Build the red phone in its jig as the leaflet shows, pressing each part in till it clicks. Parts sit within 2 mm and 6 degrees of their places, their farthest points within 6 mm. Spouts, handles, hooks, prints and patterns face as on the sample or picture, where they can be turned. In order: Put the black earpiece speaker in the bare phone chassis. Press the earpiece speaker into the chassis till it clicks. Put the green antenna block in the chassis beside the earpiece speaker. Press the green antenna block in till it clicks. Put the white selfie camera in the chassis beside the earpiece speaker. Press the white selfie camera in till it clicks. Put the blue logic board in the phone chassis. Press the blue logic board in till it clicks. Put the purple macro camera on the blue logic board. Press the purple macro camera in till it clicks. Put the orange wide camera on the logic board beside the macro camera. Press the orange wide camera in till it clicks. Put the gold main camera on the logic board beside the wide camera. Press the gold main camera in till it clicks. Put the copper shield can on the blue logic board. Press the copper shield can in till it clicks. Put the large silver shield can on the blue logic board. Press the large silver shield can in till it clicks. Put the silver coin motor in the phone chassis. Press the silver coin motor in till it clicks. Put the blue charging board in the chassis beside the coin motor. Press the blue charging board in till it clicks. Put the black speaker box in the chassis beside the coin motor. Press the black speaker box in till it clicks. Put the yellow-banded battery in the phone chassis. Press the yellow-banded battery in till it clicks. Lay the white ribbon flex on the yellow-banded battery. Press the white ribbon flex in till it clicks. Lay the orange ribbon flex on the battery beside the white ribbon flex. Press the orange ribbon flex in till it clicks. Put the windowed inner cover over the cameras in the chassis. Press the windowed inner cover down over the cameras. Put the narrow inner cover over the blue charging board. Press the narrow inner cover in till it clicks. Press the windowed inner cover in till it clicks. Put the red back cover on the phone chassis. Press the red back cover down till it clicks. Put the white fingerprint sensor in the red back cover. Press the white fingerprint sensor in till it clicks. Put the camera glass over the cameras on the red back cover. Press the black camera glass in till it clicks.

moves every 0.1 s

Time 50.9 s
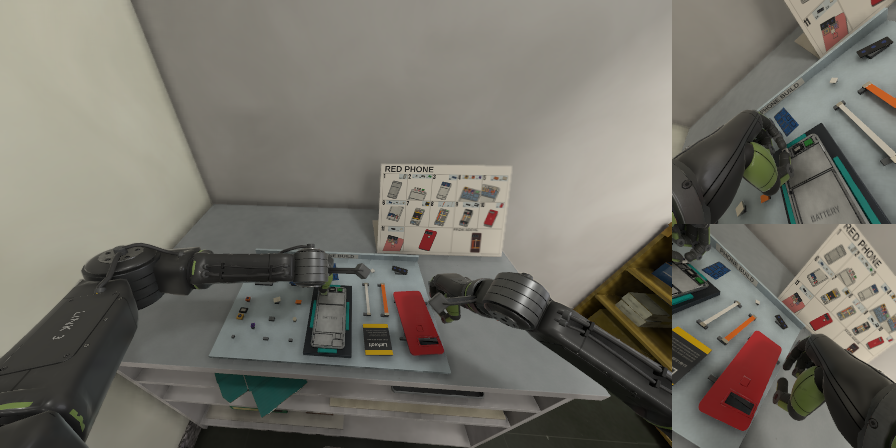C537 R561623327500600500490500600005t517533606i518561608m506544575r490540566l479539560e623593258 L493631347500600499497499400000t518464606i519444608m507457569r490459561l479460555e417573307

L499499499
hold
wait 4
L498499499
hold
